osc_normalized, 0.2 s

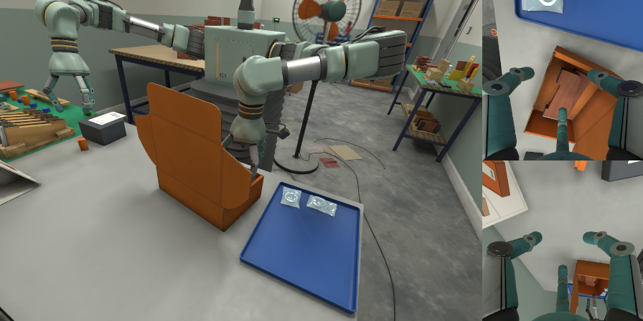R 568 -258 199, 18 18 -97, -81 59 -4, 73, tips 0 -45 147, 38 22 147, -38 22 147. L 439 252 119, 0 0 -100, 69 73 0, 92, tips 0 52 146, 50 -29 147, -46 -27 147. Base. Camera 917 475 476, -75 -37 -55, -49 87 8

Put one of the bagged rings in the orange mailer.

[0.000, 0.000, 0.000, 0.000, 0.000, 0.000, -0.04, 0.000, 0.000, 0.000, 0.000, 0.000, 0.000, 0.000, 0.000, 0.000, -0.132, 0.263, -0.001, -0.006, -0.006, -0.197, -0.14, 0.000, -0.025, 0.000, -0.018, 0.011, 0.000, 0.014, 0.014, 0.000, 0.000, 0.000, 0.000]
